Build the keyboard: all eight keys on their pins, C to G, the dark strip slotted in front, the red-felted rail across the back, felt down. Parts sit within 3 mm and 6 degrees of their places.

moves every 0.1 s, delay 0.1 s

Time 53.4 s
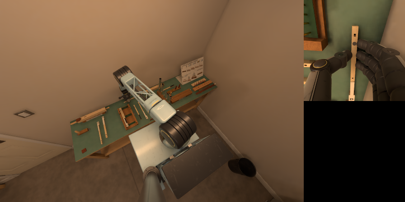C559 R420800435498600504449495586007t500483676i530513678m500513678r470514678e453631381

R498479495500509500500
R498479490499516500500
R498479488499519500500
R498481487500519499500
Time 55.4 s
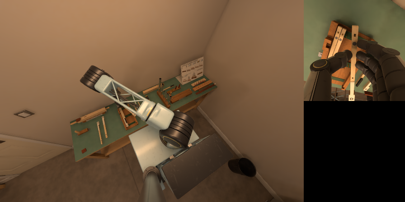C559 R413777398505600504569493572007t500483676i530513678m500513678r470514678e424605344

R496510480501518499500
R496512482501517500500
R497514488501512500500
R499514495500506500500
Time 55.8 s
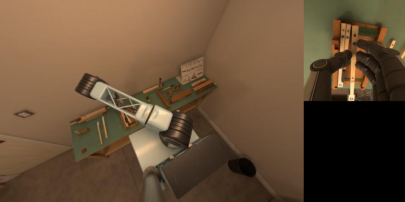C559 R411781390507600504586492551007t500483676i530513678m500513678r470514678e420610337

R500509499
hold
hold
hold
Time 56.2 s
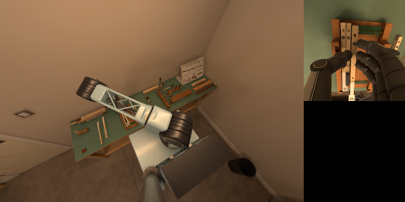C559 R411785389507600504587492549007t500483676i530513678m500513678r470514678e420612337

R500500500
R499502502500502500500
R499504502
R499505501
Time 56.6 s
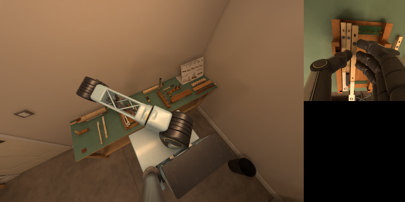C559 R410785390507600504588492547007t500483676i530513678m500513678r470514678e419614336

R499505500
R500505500
R501505500
R501505500
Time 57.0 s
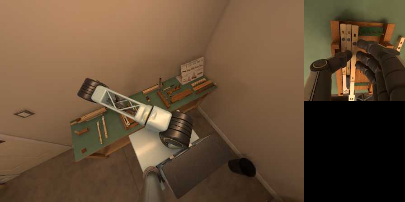C559 R410788390507600504588492547007t500483676i530513678m500513678r470514678e419616337

R500505500
R500505500
R500504500
hold
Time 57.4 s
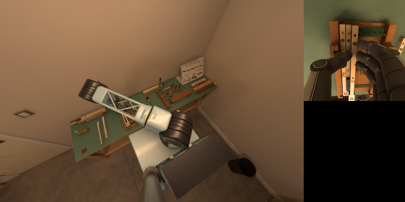C559 R410790390507600504588492547007t500483676i530513678m500513678r470514678e419618337

hold
hold
R500499500t500510496i500495498m500495498r500495498
R500498500t500499500i500499500m500499500r500499500
Ri500501500m500501500r500501500
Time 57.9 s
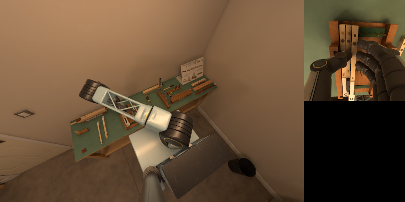C559 R410790390507600504588492547008t500482676i530514678m500514678r470514678e419618337

hold
Rt500500499i500501500m500501500r500501500
Rt500499500i500501500m500502500r500502500
Rt500496500i500505500m500506500r500506500
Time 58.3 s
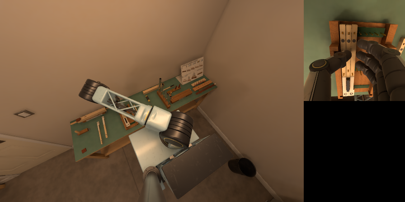C559 R410790390507600504588492547011t500481676i530515678m500515678r470515678e419618337

Rt500497500i500505500m500505500r500505500
hold
R501499501m500501500r500501500e498502496
R504493503500499500500t500499500i500502500m500501500r500501500e500494499
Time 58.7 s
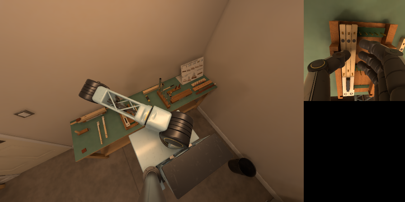C559 R410790390507600504588492547018t500478676i530519678m500520678r470520678e419618336

R509487507500497500500
R522486520500493500500t500499500i500501500
R536490530499488500500
R541492536499486500500
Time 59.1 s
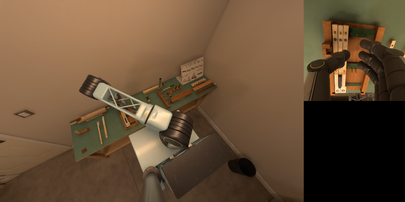C559 R419785398507600504582492556019t500477676i530521678m500520678r470520678e425611346

R542495537499486500500
R541497536499487501500
R541498537499487501500
R541500538499486500500
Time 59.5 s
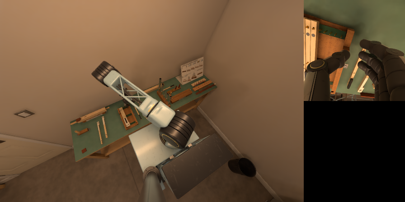C559 R437783413505600504569493572020t500477676i530521678m500520678r470520678e439607366

R540501537499486500500
R541501536499487500500
R541501537500487501500
R541501538500486501500
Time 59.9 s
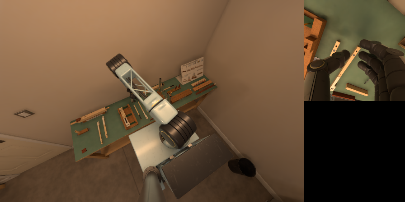C559 R455784429504600504553494585020t500477676i530521678m500520678r470520678e456608382

R541501537500486500500
R540501536499487500500
R540501537500487501500
R541501538500487501500
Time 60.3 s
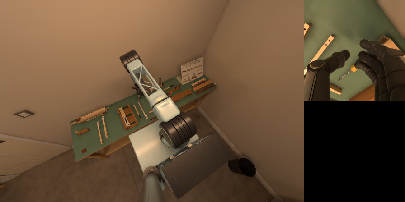C559 R472784446503600504534495594020t500477676i530521678m500520678r470520678e474610394

R542500537500487501500
R541500536500486500500
R541501536500486500500
R541502536500487501500
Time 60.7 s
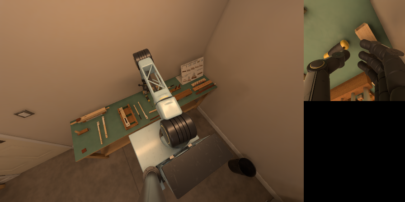C559 R490785461502600504514496599020t500477676i530521678m500520678r470520678e492614403

R542502536501487501500
R542501536501487500500
R542500535501487500500
R543499534500487501500e538517508
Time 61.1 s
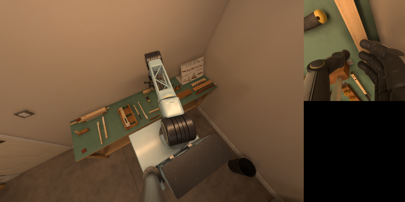C559 R508785477500600504494496600020t500477676i530521678m500520678r470520678e510621408

R546500530500487501500
R548501524501487500500
R551502516501487500500
R553504505501487500500
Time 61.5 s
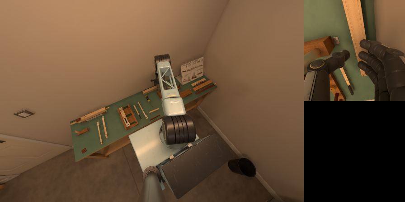C559 R529786487499600504474496596020t500477676i530521678m500520678r470520678e527628410

R553507496501487501500
R552512490501488501500
R548515489501489500500
R532517493500492500500
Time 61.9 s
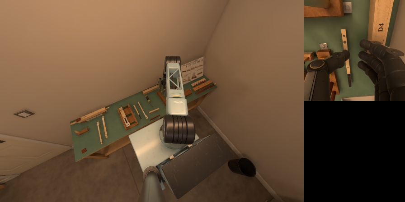C559 R551791484498600504457495590020t500477676i530521678m500520678r470520678e545631409

R514515497500496500500
R504510499
hold
hold
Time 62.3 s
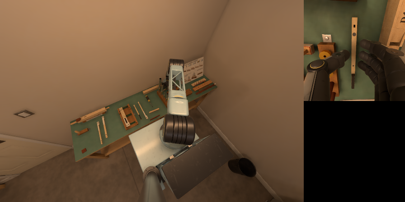C559 R555795483497600504453495588020t500477676i530521678m500520678r470520678e548635409

hold
R499506500500499500500
R499512501500498500500t500501500i500498500m500498500r500498500
R500514500t500505500i500495500m500494500r500494500
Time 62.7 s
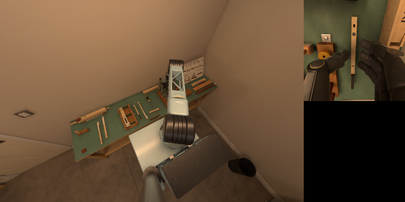C559 R555797483497600504452495588020t500477676i530520678m500520678r470520678e548638408

R500510500i500495500
R500505499t500505500i500495500m500494500r500494500
Rt500505500i500495500m500494500r500494500
Rt500499500i500495500m500498500r500494500
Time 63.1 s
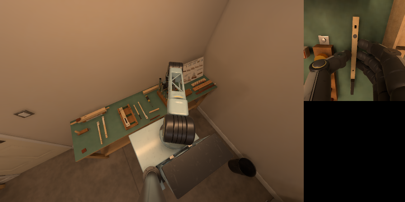C559 R555800483497600504452495587009t500482676i530515678m500514679r470514679e548641408

Ri500498500r500500499
Rt500508497i500497498m500495498r500496498
Rt500516494i500494497m500492497r500494497
Rt500522491i500491496m500489495r500490496
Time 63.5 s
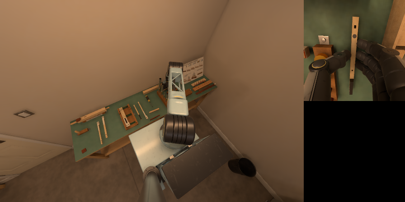C559 R555800483497600504452495587008t500482676i530513678m500513678r470513678e548641408

Rt500520491
hold
Ri500490496r500490496
R499498500
R497491501
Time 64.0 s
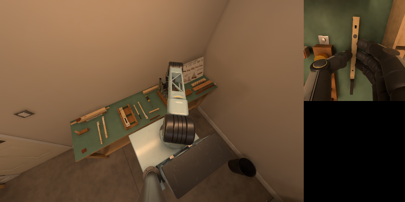C559 R555800483497600504452495587006t500483676i530513678m500513678r470513678e548641408

R492482502500501500500
R477475505500503500500
R461472507500505499500
R452475507500506499500
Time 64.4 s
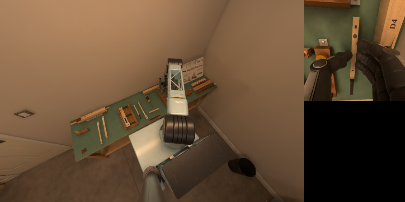C559 R545791485498600505456495589006t500483676i530513678m500513678r470513678e541631410

R449479506500507499500
R448484501499507500500
R447489494499506500500
R448493485500507499500
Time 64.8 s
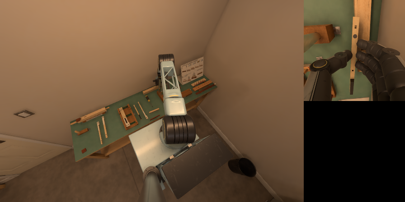C559 R523783486499600504465495593006t500483676i530513678m500513678r470513678e524624410

R449496478500507499500
R451499473500507500500
R453500471499508500500
R453500471499509500500
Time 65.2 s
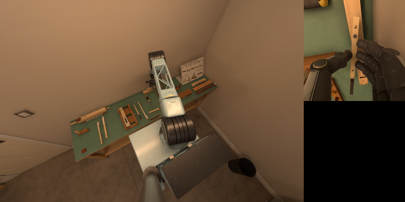C559 R502783475500600505476496597006t500483676i530513678m500513678r470513678e507618407

R451498472500509499500
R452498471500511499500
R454498470500513500500
R457498466500515500500
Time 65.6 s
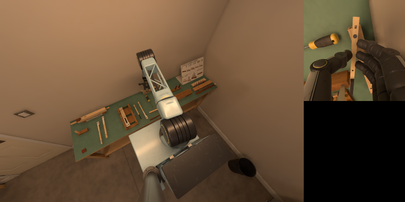C559 R482782463501600505492495600006t500483676i530513678m500513678r470513678e488613401

R459499463500516500500
R461499460500517500500
R463499459500518500500
R464499458500518500500
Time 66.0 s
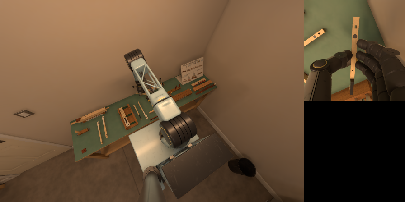C559 R464781446502600505518495598006t500483676i530513678m500513678r470513678e470608392

R464500458500518499500
R464499457500518499500
R464499457500517500500
R465499457500517500500
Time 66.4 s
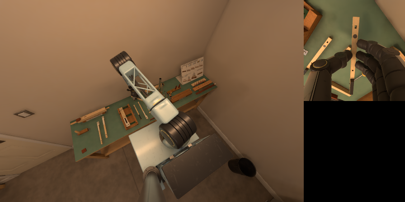C559 R449781428504600505544494590006t500483676i530513678m500513678r470513678e453606380

R466500457500518500500
R465500457501518500500
R465500457501517499500
R465500457501517499500
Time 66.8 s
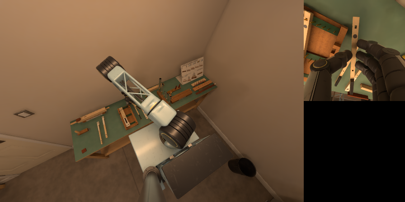C559 R433781409505600505566493575006t500483676i530513678m500513678r470513678e437605363

R465501457500518500500e464504450
R465501457501518500500e467506450
R467501461501517500500e472505452
R477505473501511500500
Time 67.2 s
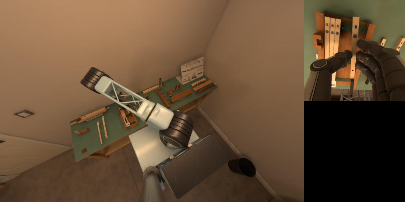C559 R418782391506600504584492554006t500483676i530513678m500513678r470513678e423607342

R489510488500505500500
R497508497
R501503500
hold
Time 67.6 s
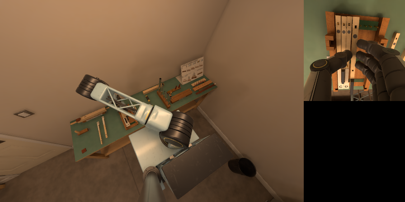C559 R415784388507600504586492551006t500483676i530513678m500513678r470513678e420610338

hold
hold
R500502501500502500500
R500504500500503500500
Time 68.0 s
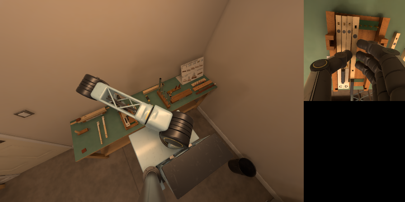C559 R415785388507600504586492550006t500483676i530513678m500513678r470513678e420610338

R500505500500502500500
R500505500
R501505500
R501505500
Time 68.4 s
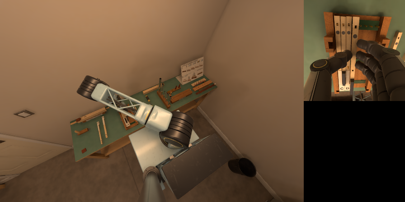C559 R415787388507600504587492548006t500483676i530513678m500513678r470513678e420613338

R500505500
R500505500
R500505500
R501504500
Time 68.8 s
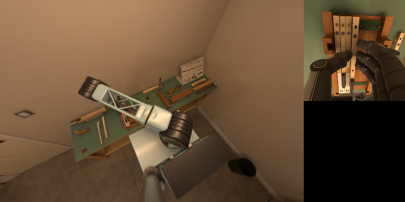C559 R415789388507600504587492548006t500483676i530513678m500513678r470513678e420615339

hold
R500501500
hold
hold
